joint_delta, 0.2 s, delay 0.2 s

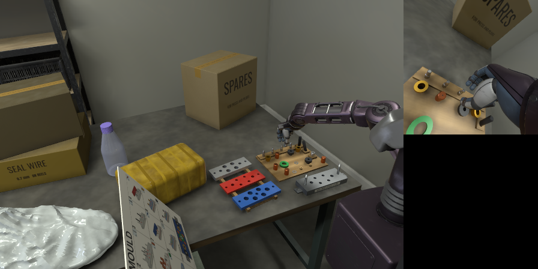R joints 106 18 -123 65 87 -46 54, 676 -88 68, 0 0 -100, 100 0 0, 26, tips 13 19 104, 20 58 105, 5 56 105, -8 34 56, -18 33 50. Torso joints 481. Base. Camera -256 405 741, 84 -14 -52, -20 -98 -7

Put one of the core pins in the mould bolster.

R481483504462502500497475t502521494i500488497m499490496r500500498l501500498 B500500500
